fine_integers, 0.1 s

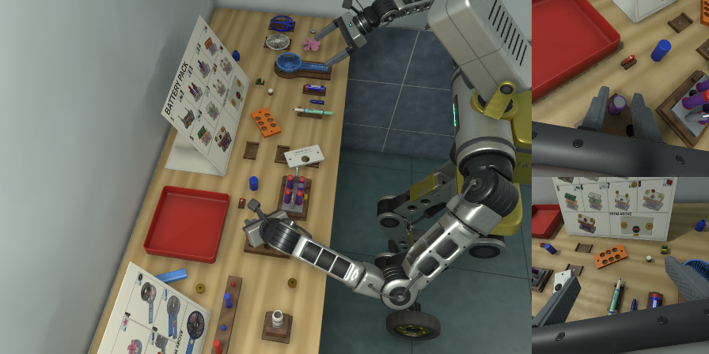R 458 -299 231, 76 30 -57, 37 -93 0, 110. L 579 236 79, 46 -55 -70, -77 -64 0, 30. Base. Camera 428 859 1224, 10 -55 -83, -99 -17 -1
45848,-29950,23064,-25933,-5061,-13549,11000,57937,23562,7944,23755,-11114,10068,2991,0,0,0

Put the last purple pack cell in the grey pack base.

45845,-29957,23067,-25931,-5057,-13549,11000,57939,23517,7025,23777,-11090,10004,2992,-6,0,0
